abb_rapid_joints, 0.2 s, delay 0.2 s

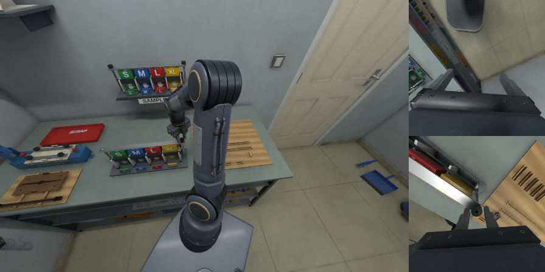R joints 1 8 -35 110 -15 52 167, 325 -434 175, 0 0 -100, -25 -97 0, 33. L joints -15 12 2 98 -20 77 23, 409 175 302, 0 0 -100, 0 100 0, 110. Torso joints 566. Base. Head -63 49. Camera 7 -70 737, 29 -59 -75, -89 -45 0
T_ROB_R: MoveAbsJ [1.5,8.1,-35.3,110.3,-14.7,52.1,166.5], vmax, fine, tool0;
T_ROB_R: g_MoveTo 32.5;
T_ROB_L: MoveAbsJ [-15.4,12.2,2.4,97.7,-20.1,77.3,23.5], vmax, fine, tool0;
T_ROB_L: g_MoveTo 110.0;
Set_torso [566.4];
Set_base [0.0,0.0,0.0];
Set_head [-63.4,48.9];

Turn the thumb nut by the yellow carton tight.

T_ROB_R: MoveAbsJ [5.5,7.8,-30.9,110.3,-15.8,52.2,126.0], vmax, fine, tool0;
Set_head [-63.2,48.9];
